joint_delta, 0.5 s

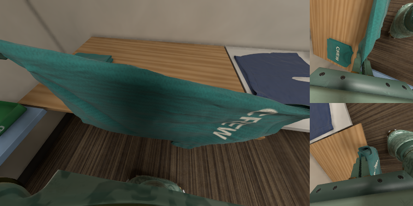R joints 133 77 -71 140 -115 136 111, 339 -299 288, 31 0 -95, -95 8 -31, 3. L joints 151 76 -79 131 -117 146 -86, 333 316 350, 35 0 -94, -94 0 -35, 6. Torso joints 224. Base. Head 9 54. Camera 189 11 447, 58 9 -81, 15 -99 0

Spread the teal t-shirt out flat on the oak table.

R497501498502498498501499 L498501500502501499501498 B500500500
